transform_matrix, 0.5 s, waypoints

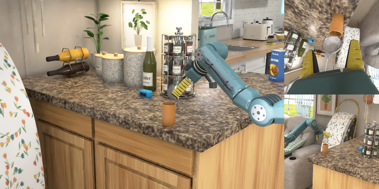R 135 557 1095, 7 72 -69, -91 -23 -34, 92. Base. Camera -1059 -300 1473, 72 64 -27, 66 -75 0
matrix: 0.405 -0.911 0.073 0.135 -0.657 -0.235 0.717 0.557 -0.636 -0.338 -0.694 1.095; gripper: 0.092
base: 0.000 0.000 0.000

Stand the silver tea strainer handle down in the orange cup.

matrix: 0.405 -0.912 0.072 0.130 -0.659 -0.236 0.714 0.510 -0.634 -0.336 -0.696 1.158
